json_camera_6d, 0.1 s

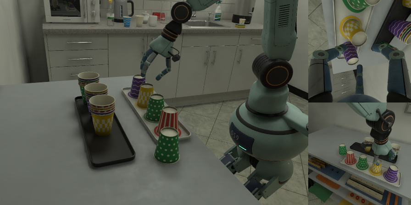R -22 -118 960, -47 79 38, -88 -39 -28, 70, tips 0 -43 147, 37 22 147, -37 22 147. Base. Camera 1306, 7 -89 -44
{"arm": {"position": [-0.022, -0.118, 0.960], "rotation": [0.071, 0.464, -0.883, -0.878, -0.391, -0.276], "gripper": 0.070, "thumb": [0.000, -0.043, 0.147], "index": [0.037, 0.022, 0.147], "middle": [-0.037, 0.022, 0.147]}, "base": [0.000, 0.000, 0.000]}

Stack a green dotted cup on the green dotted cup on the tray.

{"arm": {"position": [-0.007, -0.094, 0.914], "rotation": [0.167, 0.456, -0.874, -0.874, -0.341, -0.345], "gripper": 0.071, "thumb": [0.000, -0.044, 0.147], "index": [0.038, 0.022, 0.147], "middle": [-0.037, 0.022, 0.147]}, "base": [0.000, 0.000, 0.000]}
